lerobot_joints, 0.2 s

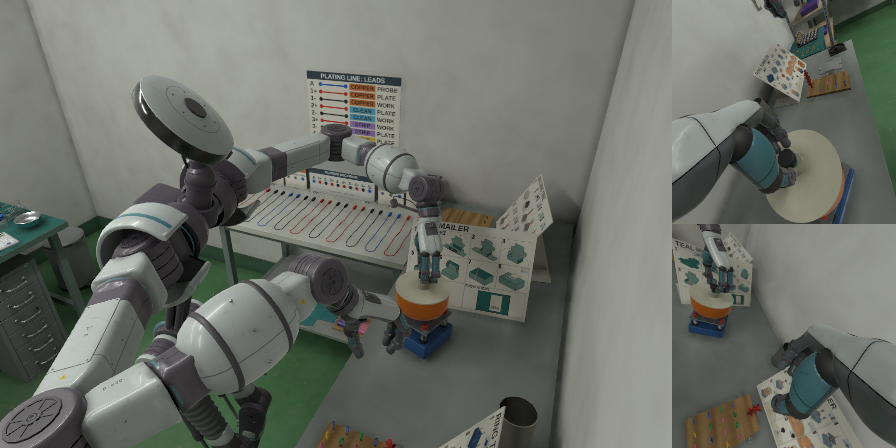R joints 122 76 -93 132 82 -63 31, 546 -242 404, 0 0 -100, 87 50 0, 44, tips 21 26 153, 34 90 155, 9 91 155. L joints 101 64 -89 109 106 -55 -33, 633 228 265, -1 0 -100, -33 95 0, 36, tips 23 -30 153, 34 -86 154, 9 -86 154. Torso joints 525. Base. Camera 648 -963 1127, -20 84 -51, 98 21 -3
{"right_j1.pos": 121.5, "right_j2.pos": 75.6, "right_j3.pos": -93.4, "right_j4.pos": 132.1, "right_j5.pos": 82.5, "right_j6.pos": -63.0, "right_j7.pos": 30.5, "right_grip.pos": 37, "right_thumb_x.pos": 21.0, "right_thumb_y.pos": 25.7, "right_thumb_z.pos": 153.2, "right_index_x.pos": 34.1, "right_index_y.pos": 90.4, "right_index_z.pos": 154.6, "right_middle_x.pos": 9.3, "right_middle_y.pos": 90.6, "right_middle_z.pos": 154.6, "left_j1.pos": 100.6, "left_j2.pos": 64.3, "left_j3.pos": -88.9, "left_j4.pos": 108.6, "left_j5.pos": 106.0, "left_j6.pos": -54.9, "left_j7.pos": -33.2, "left_grip.pos": 30, "left_thumb_x.pos": 22.6, "left_thumb_y.pos": -29.5, "left_thumb_z.pos": 153.1, "left_index_x.pos": 33.5, "left_index_y.pos": -86.1, "left_index_z.pos": 154.4, "left_middle_x.pos": 8.8, "left_middle_y.pos": -86.1, "left_middle_z.pos": 154.1, "t1.pos": 524.7, "forward.pos": 0.0, "left.pos": 0.0, "turn_left.pos": 0.0}

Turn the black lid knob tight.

{"right_j1.pos": 121.6, "right_j2.pos": 75.6, "right_j3.pos": -93.4, "right_j4.pos": 132.2, "right_j5.pos": 82.5, "right_j6.pos": -63.1, "right_j7.pos": 30.6, "right_grip.pos": 38, "right_thumb_x.pos": 21.1, "right_thumb_y.pos": 25.5, "right_thumb_z.pos": 153.3, "right_index_x.pos": 34.2, "right_index_y.pos": 90.9, "right_index_z.pos": 154.6, "right_middle_x.pos": 9.3, "right_middle_y.pos": 91.0, "right_middle_z.pos": 154.6, "left_j1.pos": 100.5, "left_j2.pos": 64.3, "left_j3.pos": -88.8, "left_j4.pos": 108.7, "left_j5.pos": 106.1, "left_j6.pos": -54.9, "left_j7.pos": -33.5, "left_grip.pos": 29, "left_thumb_x.pos": 21.6, "left_thumb_y.pos": -32.0, "left_thumb_z.pos": 153.1, "left_index_x.pos": 33.7, "left_index_y.pos": -84.0, "left_index_z.pos": 154.4, "left_middle_x.pos": 8.8, "left_middle_y.pos": -84.4, "left_middle_z.pos": 154.1, "t1.pos": 524.7, "forward.pos": 0.1, "left.pos": 0.2, "turn_left.pos": 0.0}
